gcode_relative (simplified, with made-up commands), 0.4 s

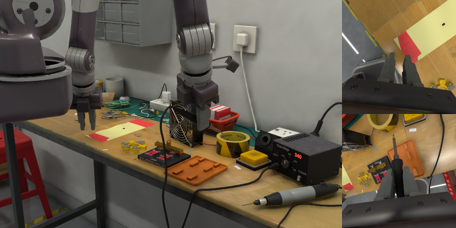R 447 -93 144, 25 31 -92, 13 -95 -28, 21. L 276 265 54, 13 31 -94, 91 -41 -1, 20. Base. Camera -43 -890 451, 44 85 -30, 89 -46 0

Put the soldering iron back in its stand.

T1 G91 G1 X74.5 Y-16.6 Z-8.0 A0.9 B0.4 C-8.2 S0.0
